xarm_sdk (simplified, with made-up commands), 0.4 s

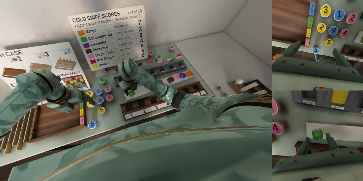R 391 -68 63, 0 0 -100, 37 -93 0, 54. L 341 201 142, 0 0 -100, 0 -100 0, 110. Base. Camera 127 -19 574, 44 -14 -89, -30 -95 0
right.set_servo_cartesian([390.8, -68.5, 62.5, 179.8, 0.2, 21.4])
right.set_gripper_position(419)
left.set_servo_cartesian([341.5, 200.8, 142.0, 179.8, -0.1, 0.0])
left.set_gripper_position(850)
base.move(0.0, 0.0, 0.0)

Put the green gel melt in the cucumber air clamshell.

right.set_servo_cartesian([390.4, -68.2, 51.1, 180.2, -0.1, 20.9])
left.set_servo_cartesian([341.5, 200.6, 142.2, 179.8, -0.1, 0.0])
base.move(0.0, 0.1, 0.0)
